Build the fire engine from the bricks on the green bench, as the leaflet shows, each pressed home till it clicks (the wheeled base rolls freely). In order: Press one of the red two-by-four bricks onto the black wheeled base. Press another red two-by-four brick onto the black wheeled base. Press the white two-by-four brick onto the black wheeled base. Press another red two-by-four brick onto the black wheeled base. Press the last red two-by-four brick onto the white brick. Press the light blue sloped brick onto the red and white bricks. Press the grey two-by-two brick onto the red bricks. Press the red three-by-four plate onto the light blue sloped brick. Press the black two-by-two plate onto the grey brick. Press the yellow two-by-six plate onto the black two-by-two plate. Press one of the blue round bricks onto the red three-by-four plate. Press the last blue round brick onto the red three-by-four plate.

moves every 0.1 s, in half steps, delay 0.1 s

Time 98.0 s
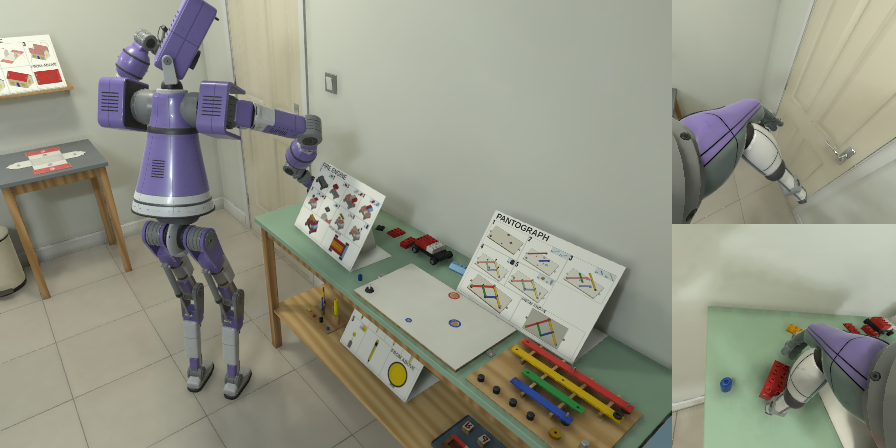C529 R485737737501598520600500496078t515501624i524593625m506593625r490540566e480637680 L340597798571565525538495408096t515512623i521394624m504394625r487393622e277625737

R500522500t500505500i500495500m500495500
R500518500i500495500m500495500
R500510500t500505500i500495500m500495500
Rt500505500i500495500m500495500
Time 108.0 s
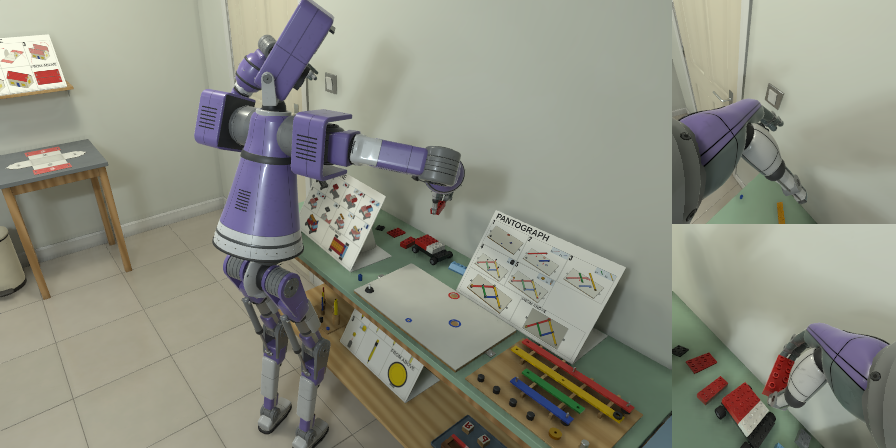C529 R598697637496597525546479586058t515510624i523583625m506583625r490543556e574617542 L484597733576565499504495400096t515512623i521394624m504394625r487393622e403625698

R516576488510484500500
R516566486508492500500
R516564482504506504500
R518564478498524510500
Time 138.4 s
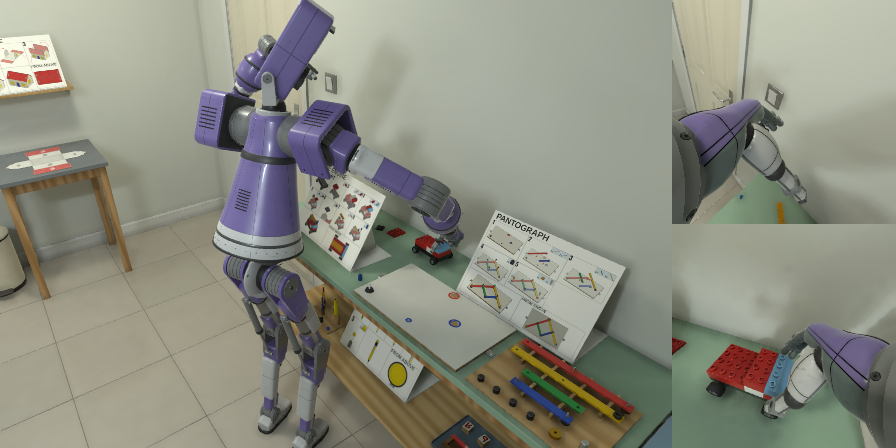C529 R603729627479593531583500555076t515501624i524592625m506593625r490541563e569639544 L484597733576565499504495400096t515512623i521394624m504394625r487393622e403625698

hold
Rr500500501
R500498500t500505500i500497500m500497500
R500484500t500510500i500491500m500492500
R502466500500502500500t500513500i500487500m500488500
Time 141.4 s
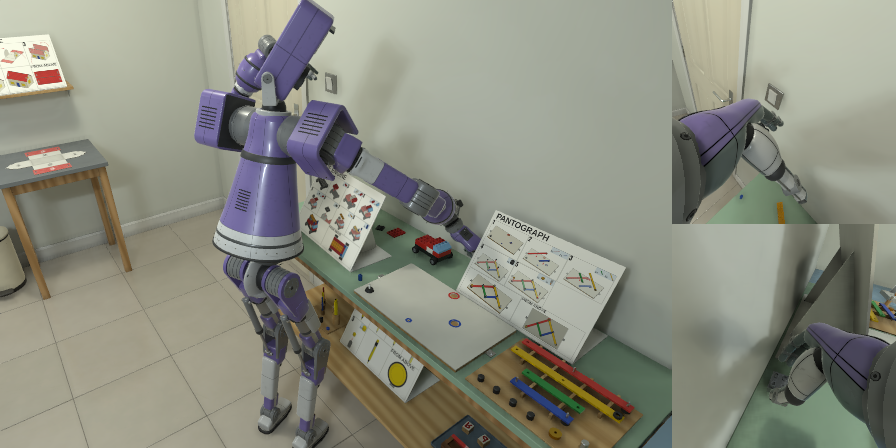C529 R631733617530593523562500421046t515516624i523577626m506578626r490540566e567652571 L484597733576565499504495400096t515512623i521394624m504394625r487393622e403625698

R500530500
R502524502t500503500i500495500m500497500
R498524500t500506500i500493500m500495500
R500518500i500493500m500495500
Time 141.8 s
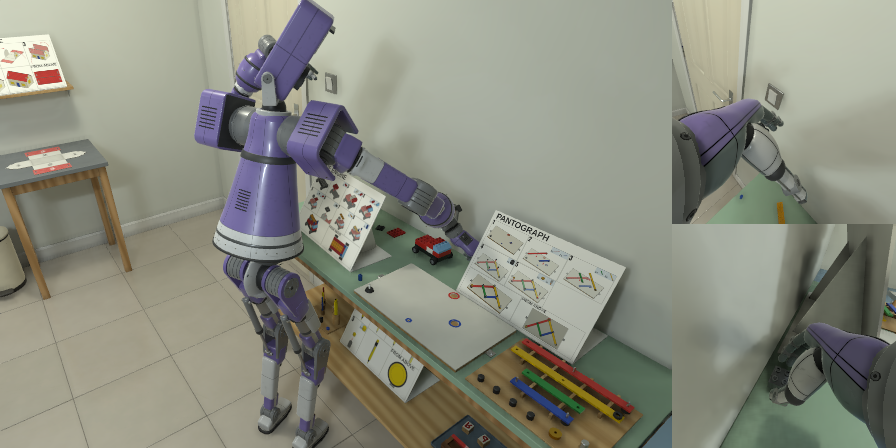C529 R631739617529593524564500423042t515518625i523574626m506576626r490540566e566654574 L484597733576565499504495400096t515512623i521394624m504394625r487393622e403625698

R500512500t500505500i500493500m500495500
Rt500504500i500493500m500494500
Rt500504500i500493499m500495500
Rt500500499i500498499m500494500
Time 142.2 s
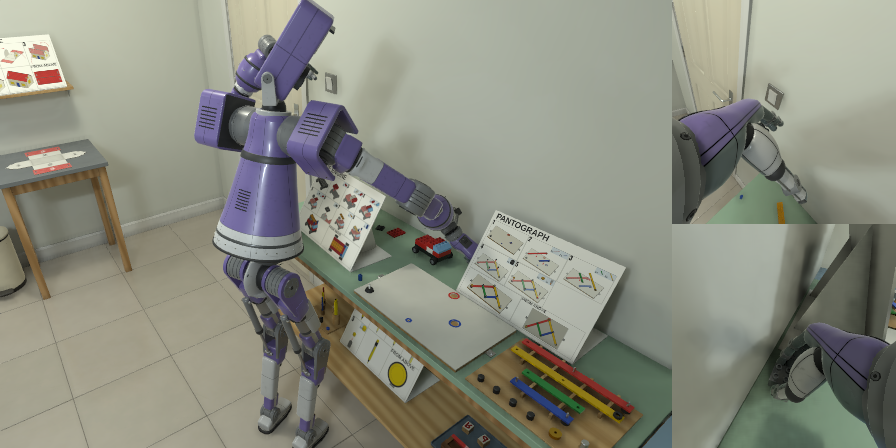C529 R631741617529593524564500423030t515523625i524567626m506569626r490540566e565654575 L484597733576565499504495400096t515512623i521394624m504394625r487393622e403625698

Rm500494500
Rm500494500
Rt501511499i499494499m500497499r500500499
Rt502522495i499490497m500494496r500500497
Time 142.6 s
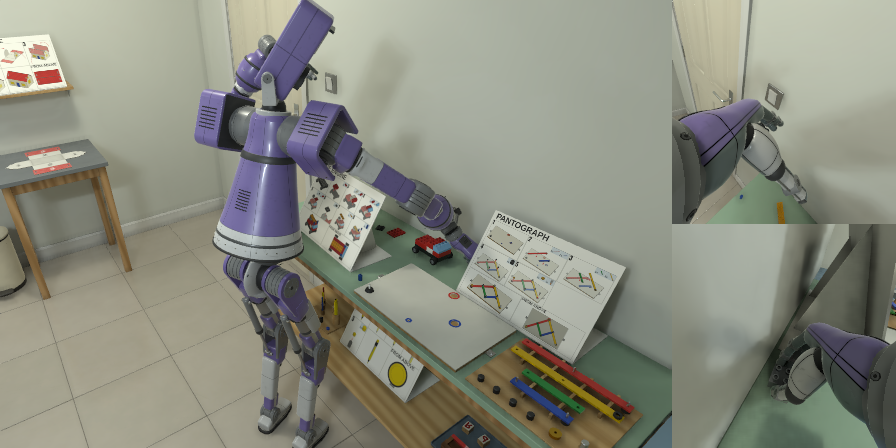C529 R631741617529593523564499423029t515521624i524565625m506565626r490540566e565654575 L484597733576565499504495400096t515512623i521394624m504394625r487393622e403625698

Rt502529492i498487496m499490495
Rt502527492i498486496m499489495r500500497
Rt502519495i499490497m499492497r500500497
Rt502518495r500500497
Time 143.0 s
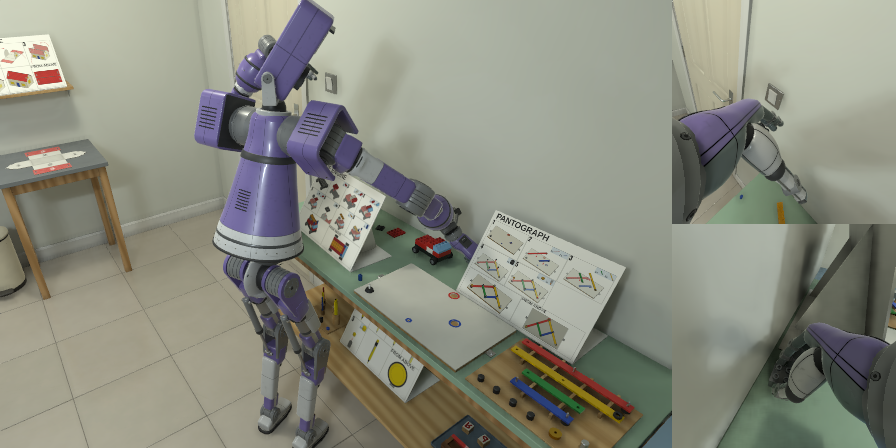C529 R631741617529593524564500423026t515524624i523565626m506566625r490540562e565654575 L484597733576565499504495400096t515512623i521394624m504394625r487393622e403625698

R500498500r500500497
R500484500r500501497
R500466500500498500500
R492446502498492506500r500501498e526460464
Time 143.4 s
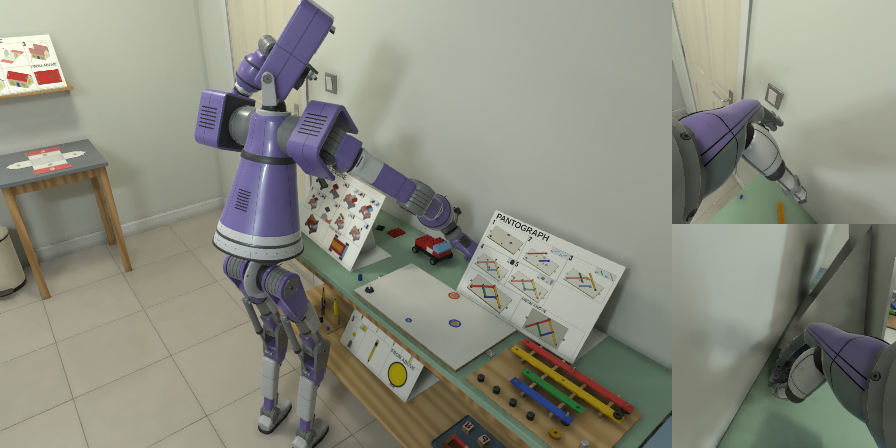C529 R631739617529593524564500423027t515524624i524565625m506566625r490541559e566652573 L484597733576565499504495400096t515512623i521394624m504394625r487393622e403625698

R480434506494482512500
R466430512492468518500t502520495i498489497m500492497r500501498
R456436518492458522500t503522494i498488497m500491497
R456446520496452522500t503525493i498487496m500490496r500501499
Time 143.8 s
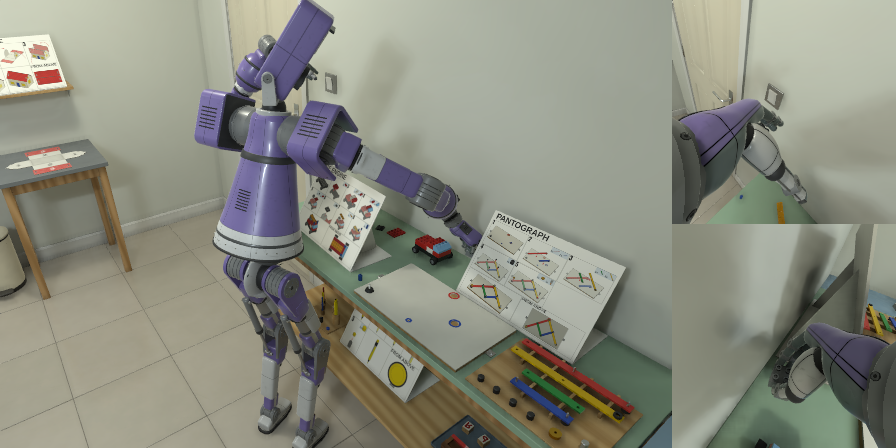C529 R625725619516596524576503436026t515524624i524565626m506566625r490542556e572641562 L484597733576565499503495400096t515512623i521394624m504394625r487393622e403625698

R458456520500450522500t503526492i498486495m500489495
R460464520506448520500
R462472522512448516500m499489496
R466478524518448514500
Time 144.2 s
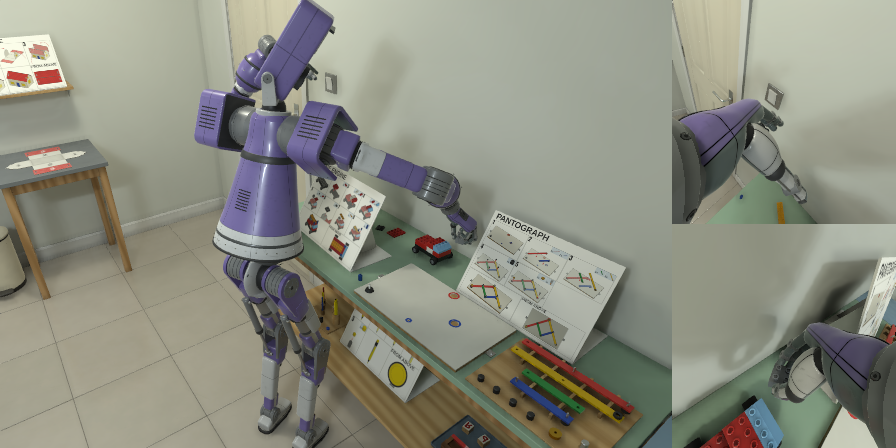C529 R615716623493596527593516467026t515524624i524564625m507565625r490543556e573633553 L484597733576565499503495400096t515512623i521394624m504394625r487393622e403625698

R468484526520448510500
R470490526524450504500
R472496528528452500500
R472504532530454496500
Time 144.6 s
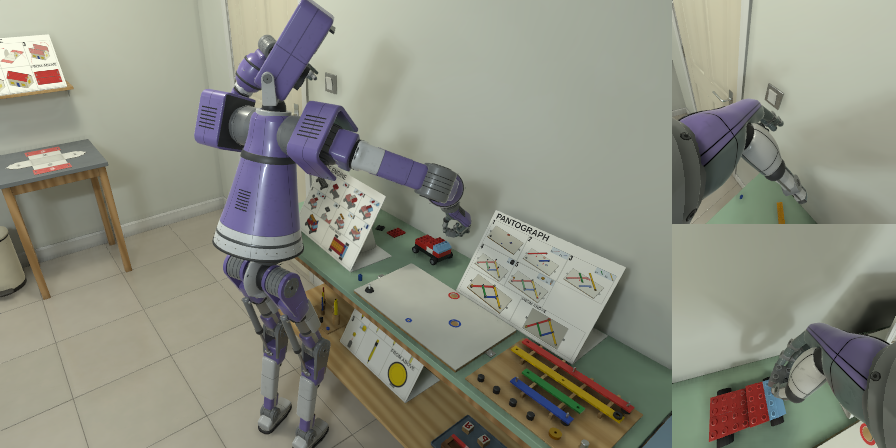C529 R608713629478592534597523502026t515524624i523565625m506565625r490543556e573630548 L484597733576565499504495400096t515512623i521394624m504394625r487393622e403625698

R470510536530454490500
R464520544524456484500
R456526552518458478500
R448528550504466476500
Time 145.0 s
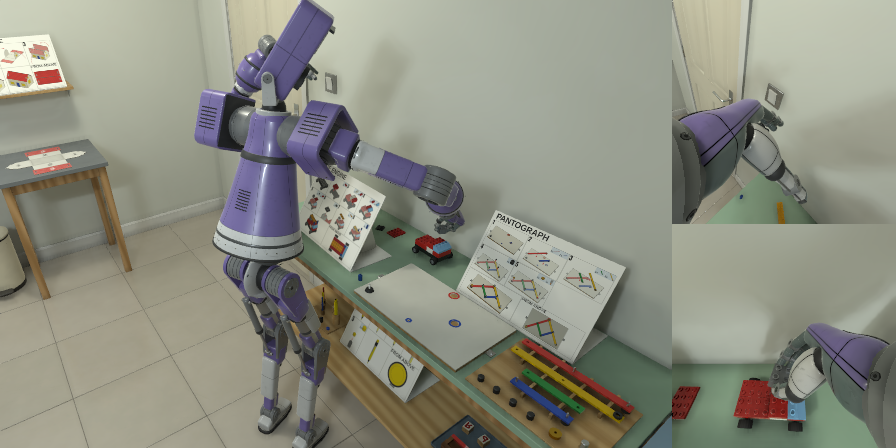C529 R600716638472586542591509541026t515524624i523565625m506565625r490543556e572634548 L484597733576565499504495400096t515512623i521394624m504394625r487393622e403625698

R446528546492476476500
R456526534486488482500t503522493i499488496m500491496
R470522522488494490500t502518495i499490497m500493497
R486512510492498496500
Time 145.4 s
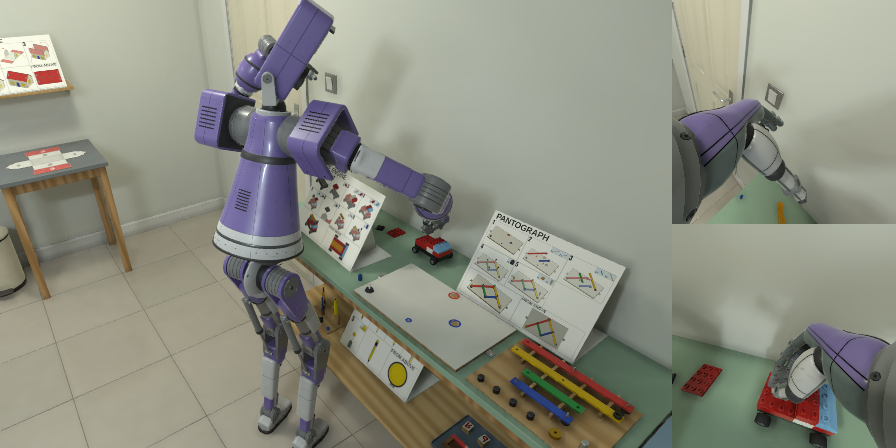C529 R591722647479592533584499555026t515524624i524565625m506565625r490543556e570641553 L484597733576565499504495400096t515512623i521394624m504394625r487393622e403625698

R496504502
hold
hold
hold
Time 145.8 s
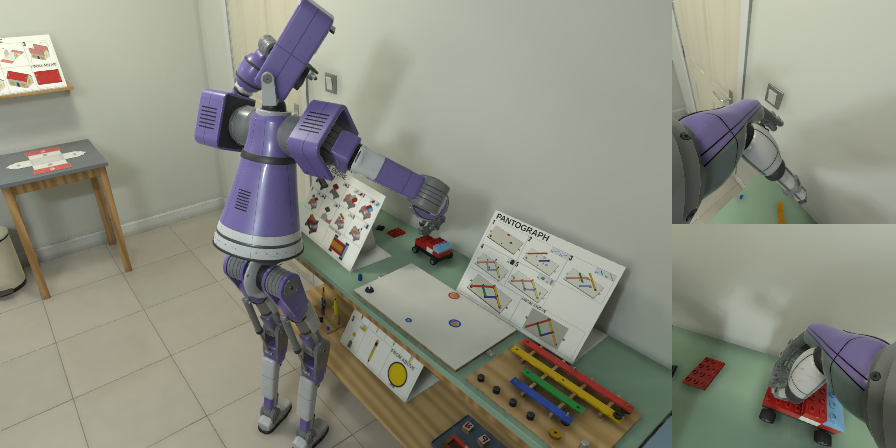C529 R590723647479593531583500555026t515524624i524565625m506566625r490543556e570642554 L484597733576565499504495400096t515512623i521394624m504394625r487393622e403625698

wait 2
R502508500
R502518500
R500522500
R500518500
R500512500
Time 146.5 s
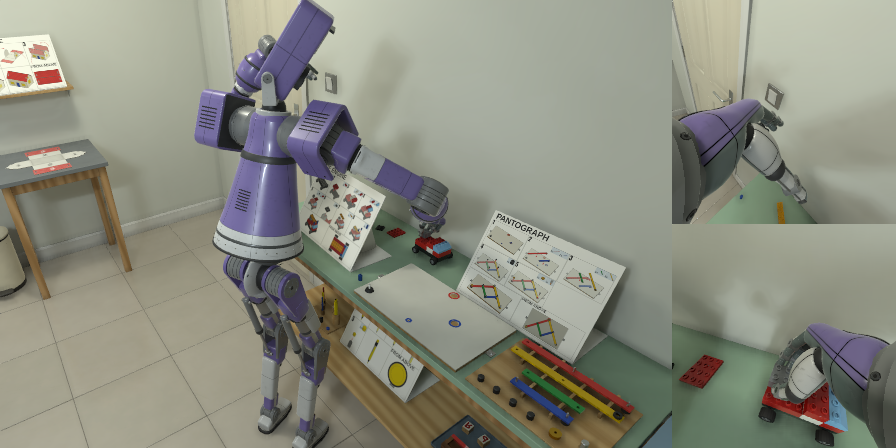C529 R590726647479593531583500555026t515524624i524565625m506566625r490543556e570644555 L484597733576565499504495400096t515512623i521394624m504394625r487393622e403625698

R500508500
R502504502500498500500
R502502502500496500500
R500502500t502521495i498488497
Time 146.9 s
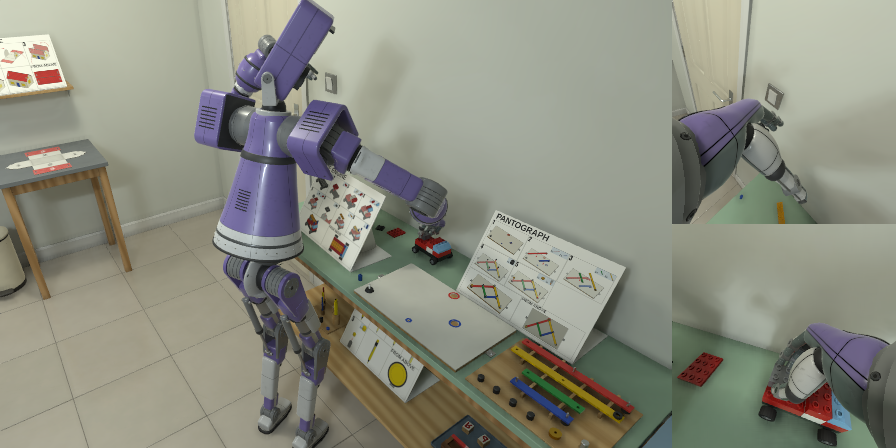C529 R590728647479593531583500556026t515523624i524565625m506565625r490543556e570644556 L484597733576565499504495400096t515512623i521394624m504394625r487393622e403625698

R498502496t502524494i498487496m500492498
R498502498500506500500t502526492i498485495m500491497
R500502500500510500500m500490496
Rm499490496
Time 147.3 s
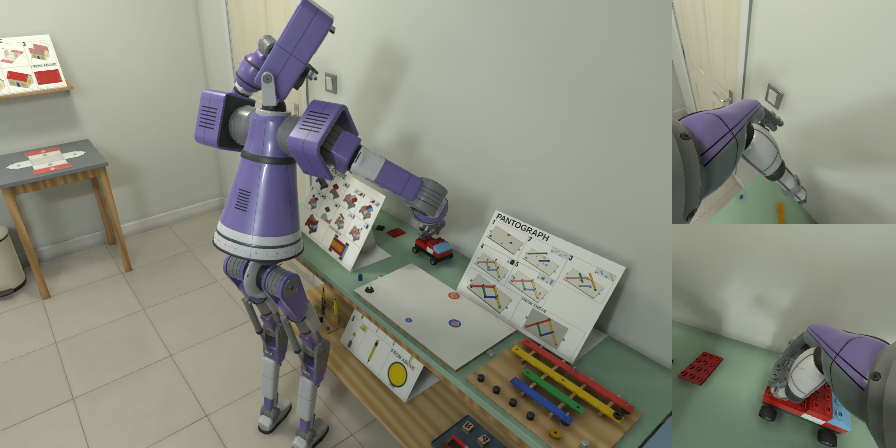C529 R590728647480593532584500555026t515524624i524565626m507565625r490543556e569645555 L484597733576565499504495400096t515512623i521394624m504394625r487393622e403625698

R498504500500500500500
R498504500500496500500
R500504500
hold
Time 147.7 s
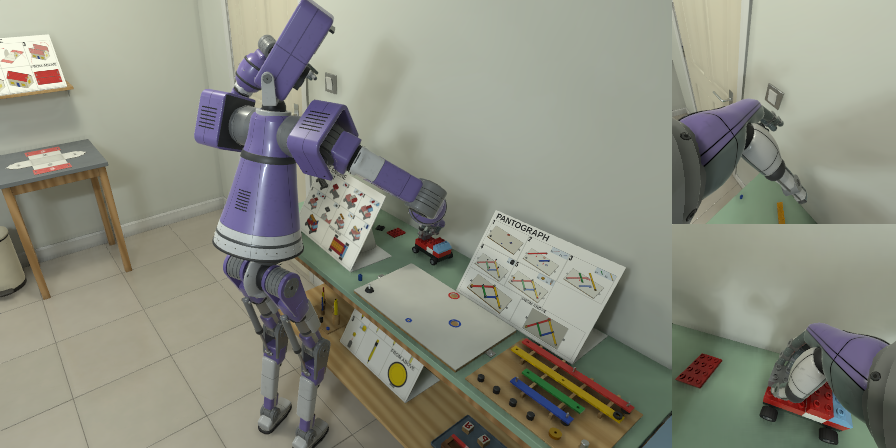C529 R590728647480593532584499554026t515524624i524565625m506565625r490543556e569645555 L484597733576565499504495400096t515512623i521394624m504394625r487393622e403625698

hold
hold
hold
hold
R500508500500498502500t504537485i497479492m499485494
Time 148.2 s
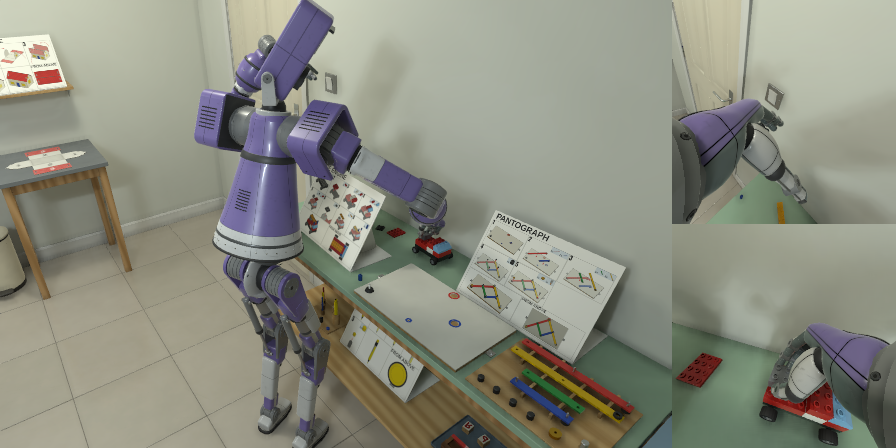C529 R590728647480593532584499555026t515524624i524565625m506565625r490543556e569645555 L484597733576565499504495400096t515512623i521394624m504394625r487393622e403625698

R498512500t505543480i496476490m499482492
R498514498498500500500t505544480
R498516498i497475490
R496520498
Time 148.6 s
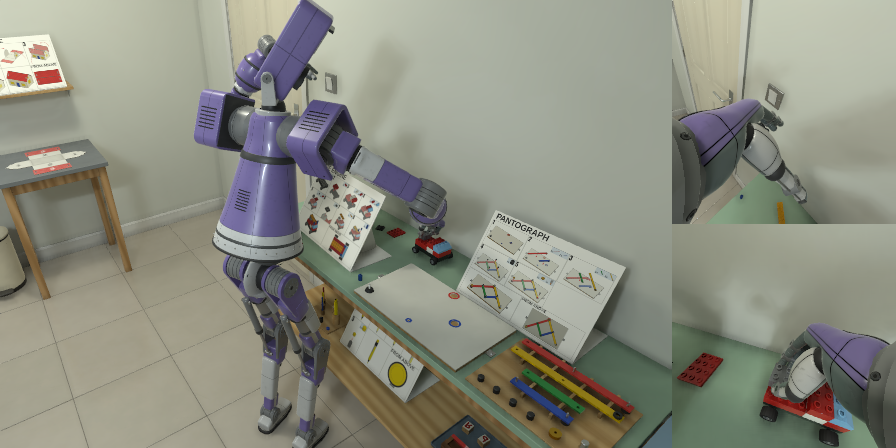C529 R590728648480593532583499555025t515525624i521565625m505565624r490543556e569645555 L483597733576565499504495400096t515512623i521394624m504394625r487393622e403625697

R496522496
R498522496t505544479i500477490m500481491
hold
hold
